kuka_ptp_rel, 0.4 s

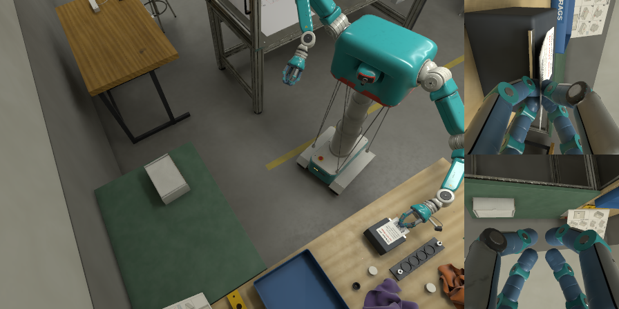R joints 154 67 -145 135 55 -35 64, 468 -222 345, 76 14 -64, 38 70 61, 15, tips 0 -14 123, 14 0 123, 0 15 123, -15 0 123. L joints 16 60 -15 64 -39 26 -38, 585 567 88, 92 -26 -28, 38 63 67, 0, tips 0 6 123, 6 0 123, 0 -6 123, -6 0 123. Torso joints 471. Base. Camera 1308 409 1396, -29 -43 -86, -73 68 -9

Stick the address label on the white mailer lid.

R: PTP_REL {A1 0.03, A2 0.05, A3 -0.02, A4 0.05, A5 -0.02, A6 -0.02, A7 0.00}
R: GRIP(16.1)
L: PTP_REL {A1 3.30, A2 5.87, A3 -6.46, A4 3.19, A5 -1.33, A6 -2.94, A7 8.43}
